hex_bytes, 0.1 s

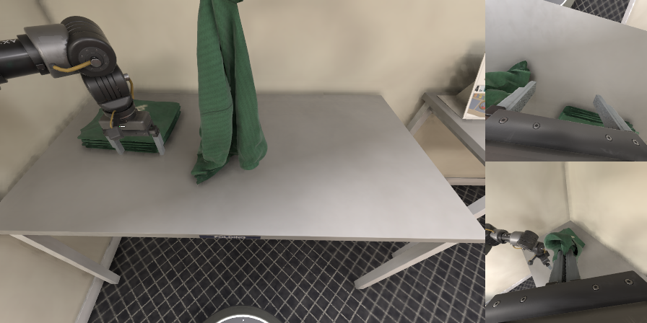R -4 -9 477, -74 50 45, 48 -7 87, 3. L -296 438 432, 0 100 0, -100 0 2, 110. Base. Head 1 49. Camera 599, 0 75 66, 100 0 0

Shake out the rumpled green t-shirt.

86280E7DC7D1895831FFF800800800800800800000800800800800800
